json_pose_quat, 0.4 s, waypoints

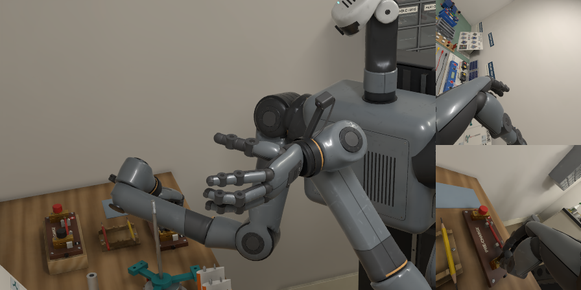R 120 -580 841, 1 0 -100, -100 3 -1, 14, tips 18 30 123, 25 60 124, 6 61 124, -14 43 56. L 527 -11 1339, 59 -79 17, -81 -55 23, 96, tips 17 13 122, 29 -106 123, 6 -107 125, -18 -107 121. Base. Camera 1266 660 1819, -68 -61 -41, -65 76 -6
{"right": {"position": [0.120, -0.580, 0.841], "rotation": [0.000, -0.696, 0.718, -0.003], "gripper": 0.014, "thumb": [0.018, 0.030, 0.123], "index": [0.025, 0.060, 0.124], "middle": [0.006, 0.061, 0.124], "ring": [-0.014, 0.043, 0.056]}, "left": {"position": [0.527, -0.011, 1.339], "rotation": [0.421, 0.604, -0.221, 0.640], "gripper": 0.096, "thumb": [0.017, 0.013, 0.122], "index": [0.029, -0.106, 0.123], "middle": [0.006, -0.107, 0.125], "ring": [-0.018, -0.107, 0.121]}, "base": [0.000, 0.000, 0.000]}

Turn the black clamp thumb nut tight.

{"right": {"position": [0.121, -0.579, 0.844], "rotation": [0.001, -0.696, 0.718, -0.006], "gripper": 0.009, "thumb": [0.018, 0.029, 0.123], "index": [0.025, 0.061, 0.124], "middle": [0.006, 0.062, 0.124], "ring": [-0.013, 0.043, 0.056]}, "left": {"position": [0.527, -0.010, 1.339]}}
